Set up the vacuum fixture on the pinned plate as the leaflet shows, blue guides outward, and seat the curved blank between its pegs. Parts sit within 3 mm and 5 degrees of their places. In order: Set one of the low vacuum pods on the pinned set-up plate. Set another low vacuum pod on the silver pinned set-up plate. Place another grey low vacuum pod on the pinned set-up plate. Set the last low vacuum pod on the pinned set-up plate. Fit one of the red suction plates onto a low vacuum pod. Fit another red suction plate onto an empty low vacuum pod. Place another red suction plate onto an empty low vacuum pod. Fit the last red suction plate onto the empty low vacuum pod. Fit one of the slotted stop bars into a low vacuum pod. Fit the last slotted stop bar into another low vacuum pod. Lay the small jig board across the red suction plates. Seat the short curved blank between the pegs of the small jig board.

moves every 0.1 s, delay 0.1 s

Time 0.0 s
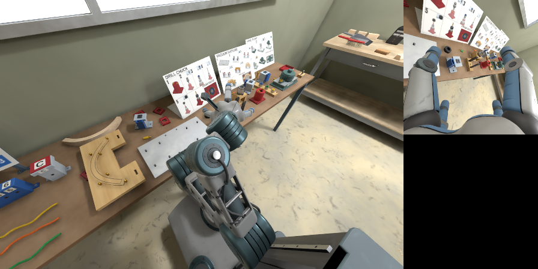C551 R524590351519550585598487485160t500407658i593500658m500593658r407500658e523598252 E467551

hold
R500497500
R500490500e500490500
R500482500e500482500
R500477500e500477500
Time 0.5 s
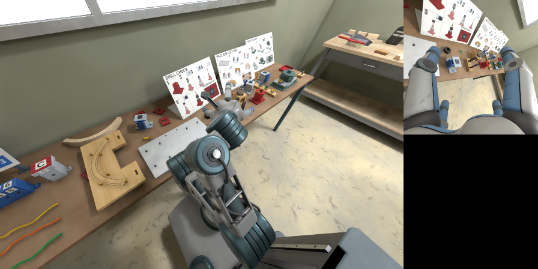C551 R524590351520550585598487485160t500407658i593500658m500593658r407500658e523597252 E467551

R500476500e499476500
R500477500e500478500
R501483500e501483500
R500491500e502491500
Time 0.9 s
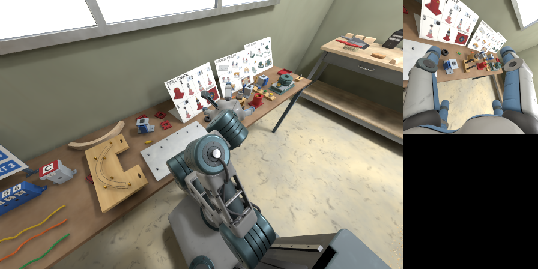C551 R524589351519550584598487485160t500407658i593500658m500593658r407500658e523597252 E467551

R500498500
hold
hold
hold
R500498500t500503500i497500500m500497500r503500500
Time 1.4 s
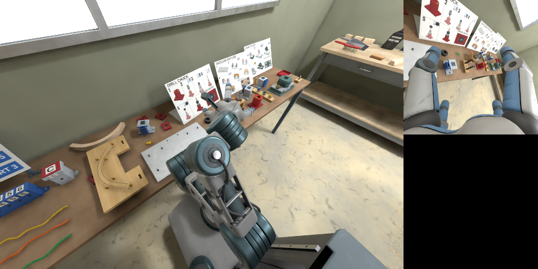C551 R524590351519550584598487485160t500407658i593500658m500593658r407500658e523597252 E467551

R500496500t500512500i488500500m500488500r512500500e495499497
Re494498497
Rt500511500i489500500m500489500r511500500
Rt500511499i490500499m500490499r510500499
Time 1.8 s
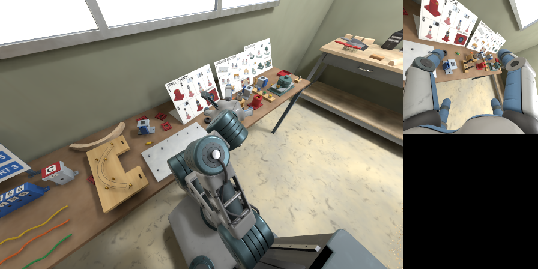C551 R524589351520550584598487485146t500418658i583500658m500583658r417500658e522597251 E467551

Rt500511500i489500500m500489500r511500500
Rt500511500i489500500m500489500r511500500
R500499501t500512500i489500500m500489500r511500500
R501497505500500497500t500512500i489500500m500489500r511500500
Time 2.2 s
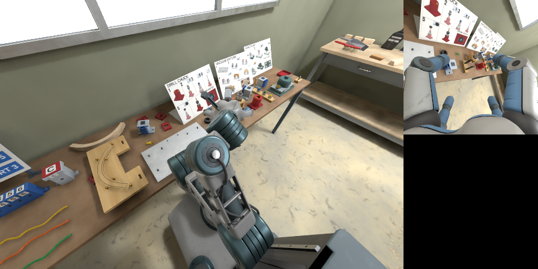C551 R524589351520550584598487485121t500431658i571500658m500571658r429500658e522597251 E467551

R502494510499499494500t500511500i489500500m500489500r511500500e495491502
R502492515498498491500t500505500i489500500m500489500r511500500e494486504
R503491521498498488500t500504500i496500500m500496500r504500500e493482506
R503490527497497485500i495500500m500496500r505500500e492477509
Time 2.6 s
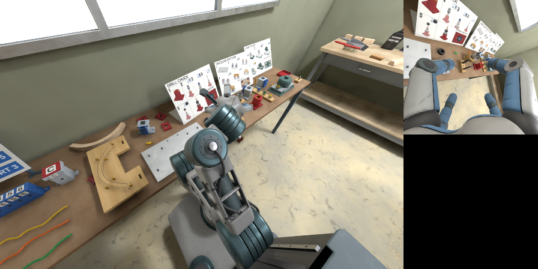C551 R525587356523549584596477487098t500442658i559500658m500559658r441500658e520591253 E467551

R503491533495496483500t500504499i496500499m500496499r504500499e491472513
R504495538493494482500t500501500i498500500m500498500r502500500e490469517
R506500543492493482500e490468520
R508508547490491483500e492467525
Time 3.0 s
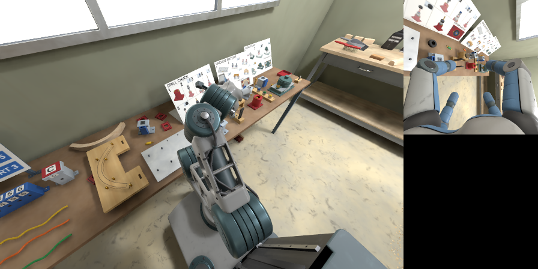C551 R527584371531551581588453496092t500445657i555500657m500556657r445500657e515577260 E467551

R510517548488489484500e494466530
R513527548486487487500e497466534
R515538544485486490500e501468538
R518547539484486494500e507470542
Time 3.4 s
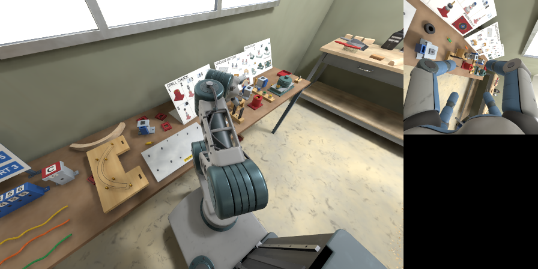C551 R532593391530560574575437520093t500444658i556500658m500556658r444500658e513562276 E467551

R519554531483485499500e513472544
R520559522484485504500e519476544
R519561512486486508500e526480543
R516559503487486512500e532484541
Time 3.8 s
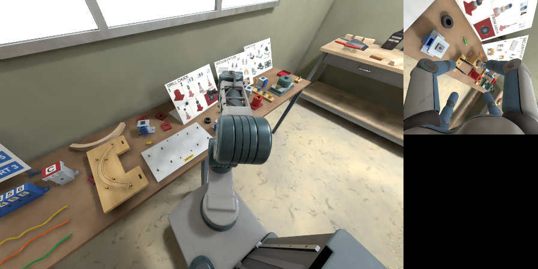C551 R540617403516577562568446550093t500444658i556500658m500556658r444500658e521551295 E467551

R512554495489487515500e537488538
R509547489492490518500e541493533
R505538485495492520500e543497528
R503529484497494521500e543500524
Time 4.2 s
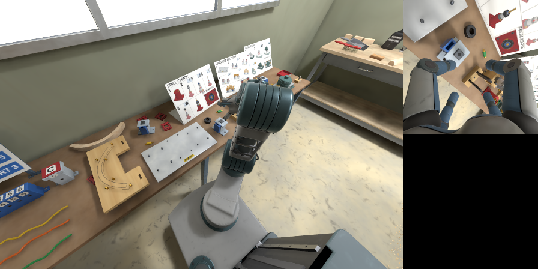C551 R544640400488585551567470567093t500444658i556500658m500556658r444500658e537548309 E467551

R502521484499495521500e542502519
R501513485500497519500e540504514
R501507486501499517500e536505508
R501503488502500515500e531506506
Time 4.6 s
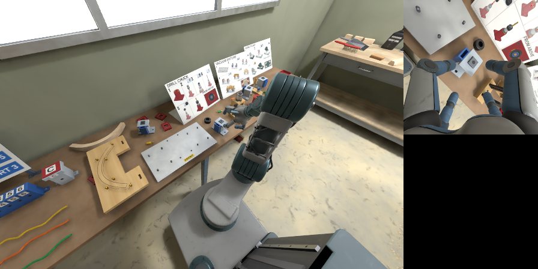C551 R543648394461579548569490572093t500444658i556500658m500556658r444500658e554549315 E467551

R501501491502500512500e525506504
R501500494502500509500
R500500496501500505500
hold
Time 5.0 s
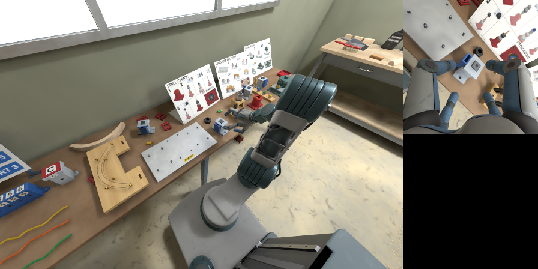C551 R544648390450570551570499571093t500444658i556500658m500556658r444500658e561551316 E467551

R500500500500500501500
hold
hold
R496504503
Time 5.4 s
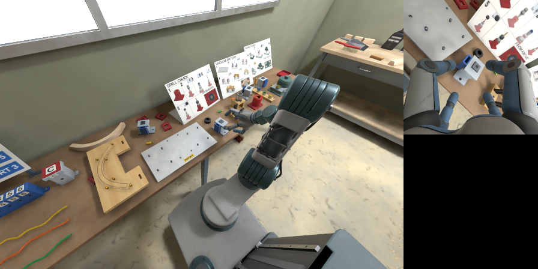C551 R544648390449569551570500571093t500444658i556500658m500556658r444500658e562551317 E467551

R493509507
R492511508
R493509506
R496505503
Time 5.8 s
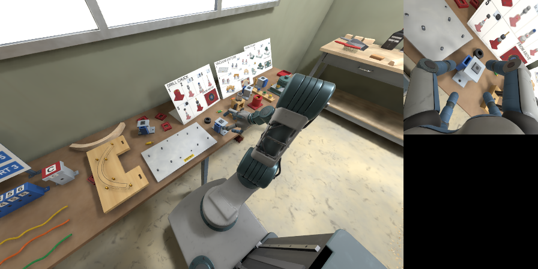C551 R541651393449569550570500571093t500444658i556500658m500556658r444500658e562552321 E467551

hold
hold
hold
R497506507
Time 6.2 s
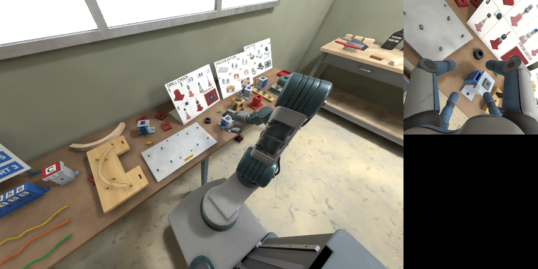C551 R540652393449569551570500571093t500444658i556500658m500556658r444500658e562553322 E467551

R493512514500501500500
R489518518
R486521517
R484522516
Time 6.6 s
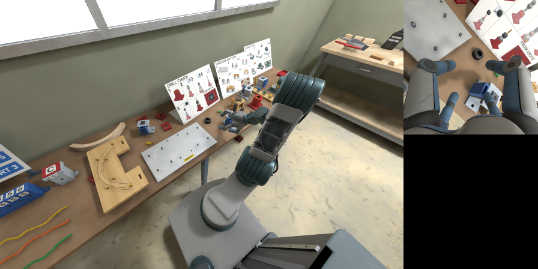C551 R537658399449569551571500571093t500444658i556500658m500556658r444500658e563556332 E467551

R485521515
R485523511
R487524509t500506500i494500500m500497503r506500500
R488523507t500512500i488500500m500492504r512500500
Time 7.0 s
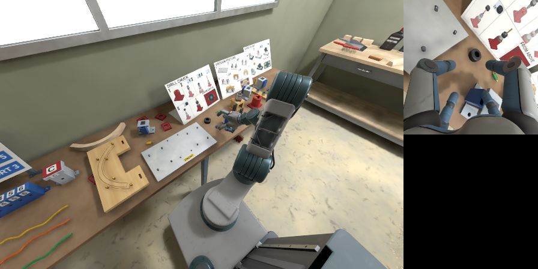C551 R533661406452568556572494569084t500444658i556500658m500547653r444500658e561558338 E467551

R490521505t500512500i488500500m500501505r512500500
Rt500504500i496500500m500510506r504500500
R498514503t500501499i495500498m500504504r505500498
Rt500507497i485500495m500493500r515500495
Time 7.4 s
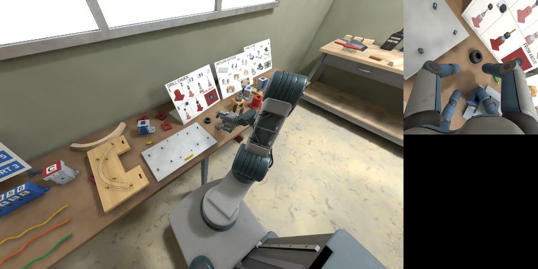C551 R531663406453569556572493569059t500455658i546500658m500533652r454500658e560558339 E467551

Rt500516495i474500491m500483496r526500491
Rt500516495i475500491m500481494r525500491
Rt500508497i487500495m500485495r513500495
Rt500492504i515500507m500514506r485500507
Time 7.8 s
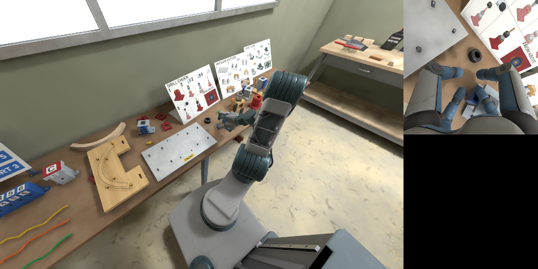C551 R532663407454568557573492568039t500470653i522500650m500528652r478500650e560558339 E467551

Rt500489505m500518506
Rm500520507
Ri508500502m500520507r492500502
Rm500521507
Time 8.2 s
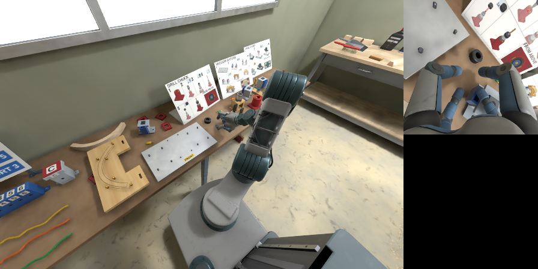C551 R531663406453569556572493569053t500460657i538500657m500532653r462500657e560558339 E467551

Rm500523507
Rm500524507
Rm500525507
Rm500526507
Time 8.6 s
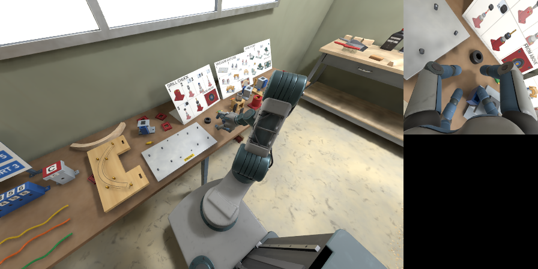C551 R531663406453569555571494570055t500460657i540500657m500534655r460500657e560558339 E467551

R501507504m500527506
R502499503
R502490504m500520502
R502484502m500513500
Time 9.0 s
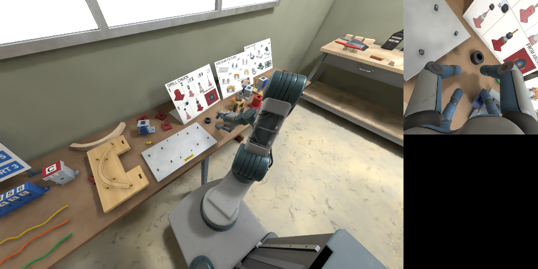C551 R530663405451570552571498570071t500460657i540500657m500549661r460500657e559557337 E467551

R501490501m500508499
R500497500m500494498
Rm500484497
Rm500483497
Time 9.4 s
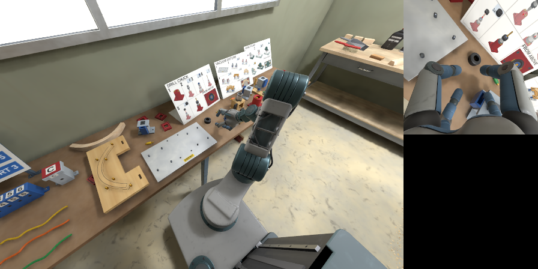C551 R531659406449569551571500571078t500460657i540500657m500556660r460500657e559556336 E467551

R500499499m500487498
R502494495
R505487490t500494500i506500500m500502499r494500500
R508482486501500498500t500485500i515500500m500514499r485500500
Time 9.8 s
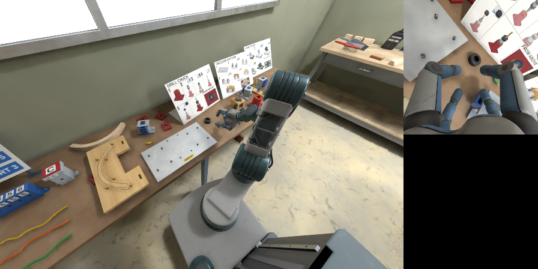C551 R531657404449569551571500571063t500460657i540500657m500542658r460500657e558555332 E467551

R511481485503501497500m500514500
R516482487506503494500
R523484490509504491500r495500500
R529490496510504489500
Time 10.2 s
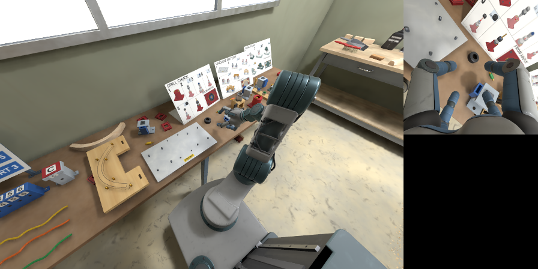C551 R537649399456569557573490568090t500445657i554500657m500555658r446500657e555550319 E467551

R532497502510505488500
R528506510509505489500e509502497
R522512516509505489500e514505508
R513513517507504492500e511506514
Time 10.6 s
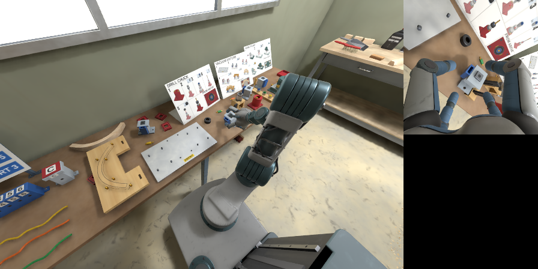C551 R550649401471566569574469560092t500445657i555500657m500555658r445500657e558550317 E467551

R504512514504502495500e506506515
R500507508502501497500
R500503503
hold
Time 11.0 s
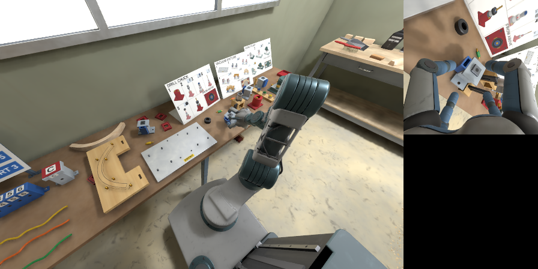C551 R553653406478564574573460556092t500445657i555500657m500555658r445500657e560552321 E467551

hold
R497507508
R494515516
R493520523
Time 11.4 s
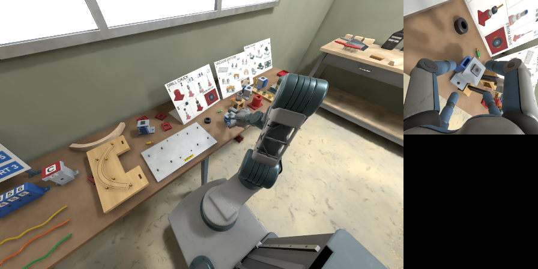C551 R552655408478564574573460556092t500445657i555500657m500555658r445500657e560554327 E467551

R493521523
R494517519
R495512514
hold
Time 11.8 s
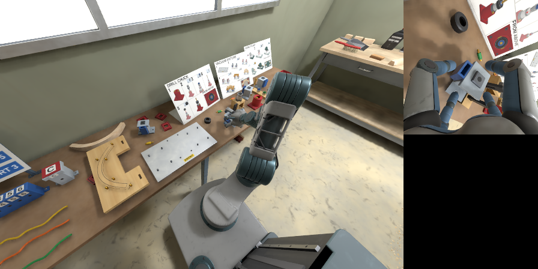C551 R549663417478564573573461556092t500445657i555500657m500555658r445500657e561559338 E467551

R500501501
hold
R500500500t500506500i494500500m500494500r506500500
Rt500512500i488500500m500488500r512500500
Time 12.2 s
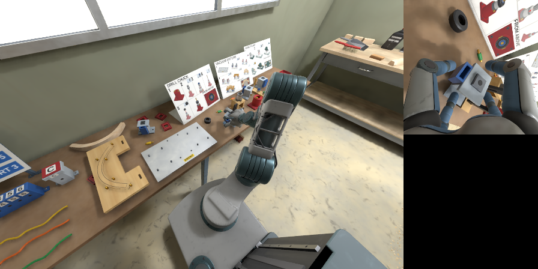C551 R549664418478564574573460556092t500445657i555500657m500555658r445500657e561559338 E467551

Rt500512500i488500500m500488500r512500500
Rt500503500i497500500m500497500r503500500
Rt500505499i492500498m500491498r508500498
Rt500512496i481500494m500478493r519500494
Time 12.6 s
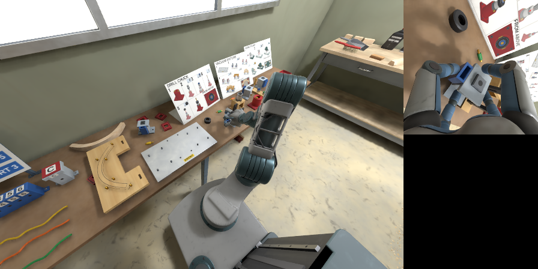C551 R549664418478564574573460556074t500454657i545500657m500548658r454500658e560559338 E467551

Rt500521493i469500489m500467488r531500489
Rm500467488
Ri482500493r519500493
Ri483500493m500468488r517500494
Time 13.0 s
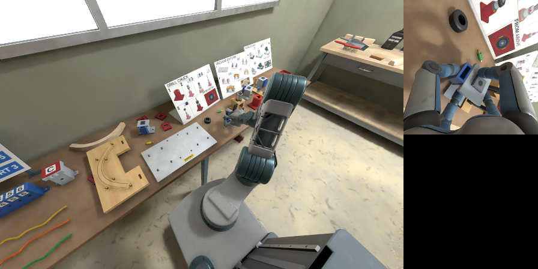C551 R549664418478564573573460556070t500456656i533500654m500545657r465500654e560559338 E467551

Rt500518495i484500494m500469489r516500495
Rt500517495m500470489r515500495
hold
R501499500i485500495m501471490r514500496
R501492499m501471490
R500484499m501471490
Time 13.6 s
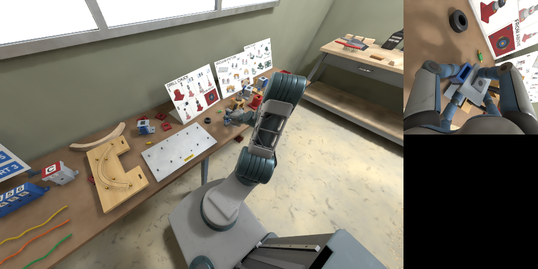C551 R549663418478565573573461557070t500456656i533500654m500545657r465500654e560559337 E467551

R499480500t500517495i487500495m501471490r512500496
R499481501t500517495i489500495m501472490r508500497
R500487500t500516496i489500496m501473491r508500498
R501493499i490500496m501473491r507500498
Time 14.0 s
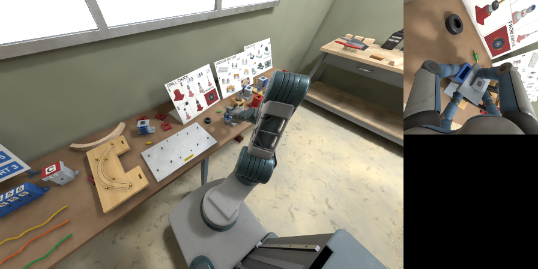C551 R549657418478565573573461556070t500456656i532500654m500545657r468500654e557555332 E467551

Rm501473491
Rt500517495m502474491
R498496499m502474491r507500498
R493490494501499500500m502474491
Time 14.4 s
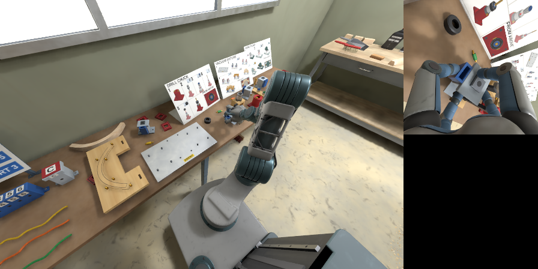C551 R549656418478564573573461556070t500455657i532500654m500545657r468500654e557555332 E467551

R487482488501498500500m502474491
R479474480500494501500m502474491
R472470475498489501500m502474491
R468470471497485501500m502474491r506499498
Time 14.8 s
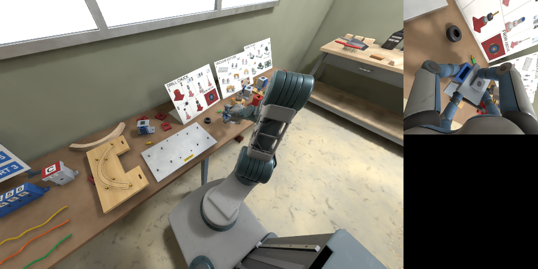C551 R542648412473565571570462561070t500455657i532500654m500545657r468500654e553550320 E467551

R466471469497482502500m503474491r506499498
R466473468496481502500m503474491r506499498
R465476467496481502500i491499496m503474491r506499498e498497475
R463479466496481501500i490499496m503474491r506499498e499499478
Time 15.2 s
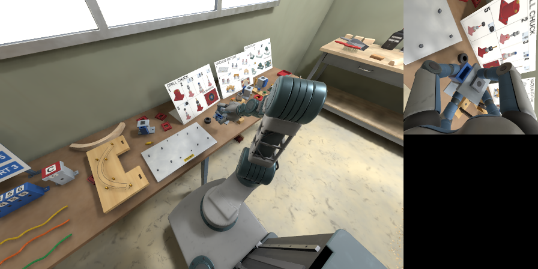C551 R527637399455568558553467579070t500455657i532500654m500545657r467500654e549548307 E467551

R463482465496481501500i490499496m503474491r506499498
R463486464496481501500i490499496m503474491r506499498
R461490464496481501500i490499496m503474491r506499498e500500491
R460494464496481500500i490499496m504474491r506499498e502500495
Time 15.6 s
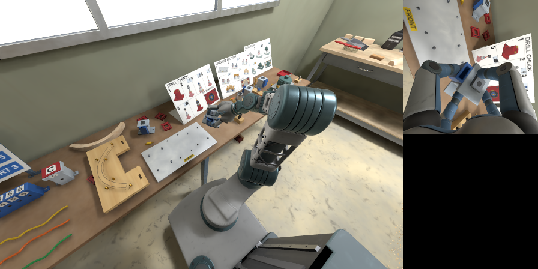C551 R511631383441570540529473592070t500455657i532500654m500545657r467500654e548548301 E467551

R461496465496481500500i490499496m504474491r506499498e503500499
R460499465496481500500i490499497m504474491r506499499e500500504
R459501466496482499500i490499497m504474491r506499499e497501507
R459502467496482499500i490499496m504474491r506499499e497501511
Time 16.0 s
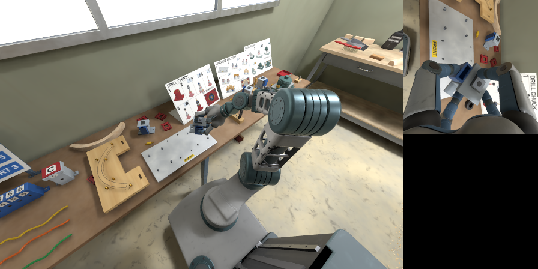C551 R493631368433573517503479598070t500455657i532500654m500545657r467500655e548548301 E467551

R459503467496482499500i490499496m504474491r506499498e494501515
R459504468496482499500i490499496m504474491r505499498e489501518
R457505469497481498500t500516495i491499496m504475491r505499498
R457507469497481498500i491499497m504475492r504499499
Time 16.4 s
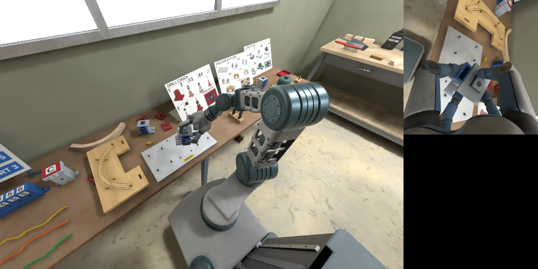C551 R475633354434575495476486596070t500455657i531500654m500545657r467500655e544548309 E467551

R458509470497482498500i491499497m504475492r504499499
R459513471497482498500t500517495i490499496m504474491r505498499
R460518473497483498500i490499496m504474491r505498499
R467527479497486498500i490499496m504474491r505498499
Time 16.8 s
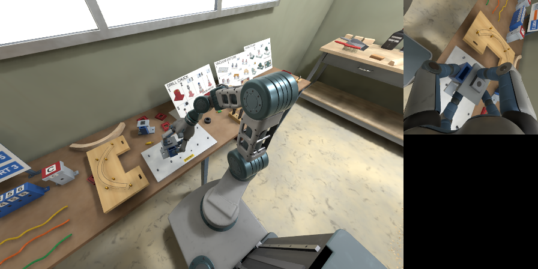C551 R456639340441577474450491586070t500456656i531500654m500545657r467500655e531549321 E467551

R476533484498490499500i490498496m504474491r505498498
R488531491499495500500i490498496m504474491r505498498
R497523497i490498496m504475491r504498498
R502511500i491498496m504475491r504498499
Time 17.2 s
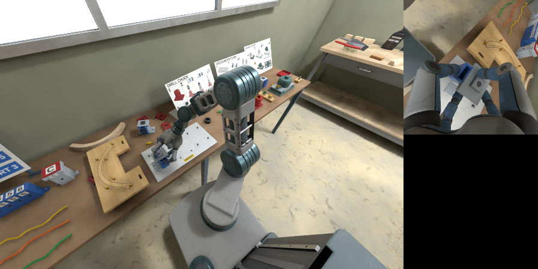C551 R448653334447577465439495579070t500456656i531500654m500545657r467500655e520552331 E467551

R502502501i490498496m505474491r504498499
R501498500501500500500i490498496m505474491r504498499
Ri490498496m505474491r505498499
Ri490498496m505474491r505498499
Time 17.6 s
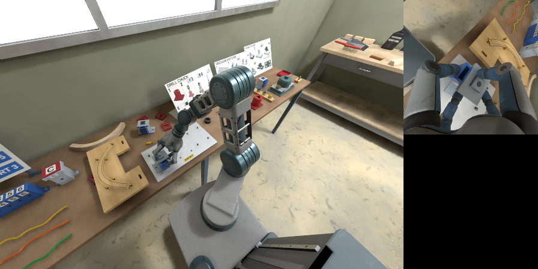C551 R448655334447577465440494579070t500456656i531500654m500545657r467500655e519552332 E467551

R501499501i490498496m505474491r504498499
R502501500500500499500i490498496m505474491r504498499
R502503500501501498500i490498496m505474491r504498499
R501505499i490498496m505474491r504498499
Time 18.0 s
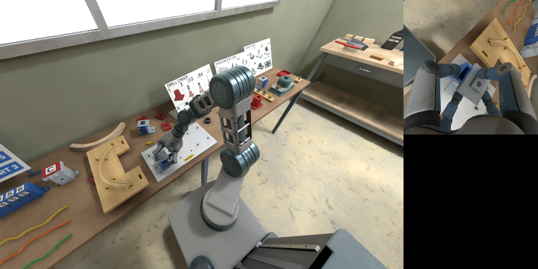C551 R448656334448578465440495580070t500456656i531500654m500545657r467500655e519552331 E467551

R501507500i490498496m505474491r503498499
R501509501500500500500t500516496i490498496m505474491r503498499
R500510501i489498496m505474490r503498499
R500504501t500517495i489498496m505474490r504498499
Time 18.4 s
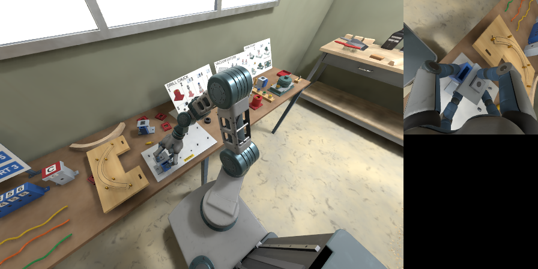C551 R448659334449579465440496580070t500455657i531500654m500544657r467500655e517553333 E467551

Ri489498496m505474491r503498499
Rt500518495i489498496m505474491r504498500
Rt500517495i488498496m505474491r504498500
R499503501t500513497i491498497m503480494r503498500
Rt500505499i497499499m501493498r501499499
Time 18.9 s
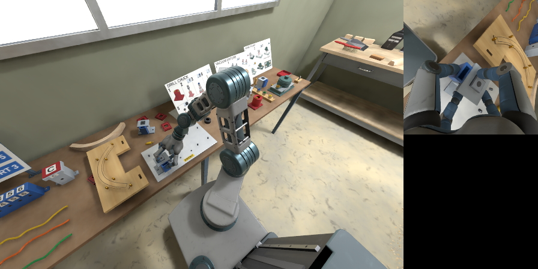C551 R448659334448578466440495580070t500455657i531500654m500544657r468500655e516553334 E467551

R499502501t500499500i501500500m500501500r499500500
Rt500497500i503500500m500503500r496500500
Rt500495500i505500500m500505500r495500500
Rt500491500i518500502m500509500r482500502
Rt500491500i519500503m500506500r482500502
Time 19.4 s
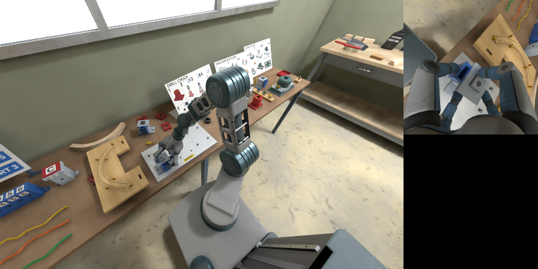C551 R448660334448579466440495580079t500450657i536500654m500548657r464500655e516554334 E467551

R501500500t500496501i515500503r486500502
Rt500501501m500501501
R505493503
R511485507t500502500
